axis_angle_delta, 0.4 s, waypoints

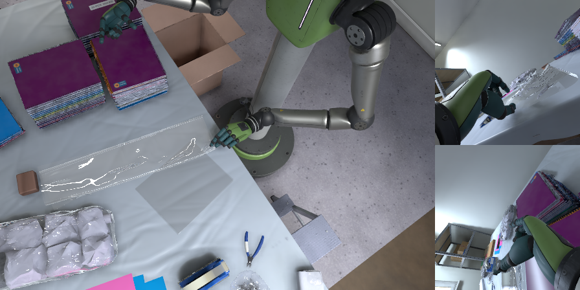R 578 -294 261, 26 96 13, 95 -22 -23, 72, tips 15 -12 123, 16 105 124, 6 43 74, -10 40 66, -22 39 60. L 470 141 35, 83 -2 -55, -55 2 -83, 17, tips 15 -25 124, 15 -69 125, 7 -44 74, -10 -40 66, -21 -39 60. Camera 832 473 1163, -30 -26 -92, -80 59 9

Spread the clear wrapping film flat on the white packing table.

right position: 0.0 0.0 0.0; gripper: 7.2; thumb: 0.0 0.0 0.0; index: 0.0 0.0 0.0; middle: 0.0 0.0 0.0; ring: 0.0 0.0 0.0; little: 0.0 0.0 0.0
left position: 3.4 -0.8 0.1; rotation: 0.02 0.26 0.97 0.3; gripper: 1.7; thumb: 0.0 0.1 0.0; index: 0.0 0.0 0.0; middle: 0.0 0.0 0.0; ring: 0.0 0.0 0.0; little: 0.0 -0.1 0.0
